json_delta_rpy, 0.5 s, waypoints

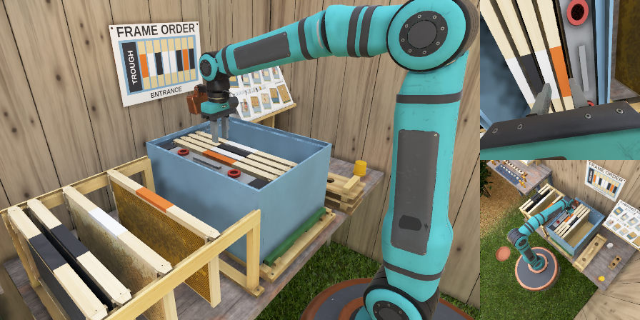R 664 -94 349, -1 -1 -100, 14 99 -1, 35. Base. Camera 95 644 716, 50 -75 -44, -83 -55 -1

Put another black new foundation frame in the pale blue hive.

{"arm": {"position": {"x": 17.8, "y": 225.5, "z": -4.3}, "rotation": {"roll": 0.4, "pitch": 0.0, "yaw": 0.0}}, "base": {"forward": 0.0, "left": -0.1, "turn_left": 0.0}}
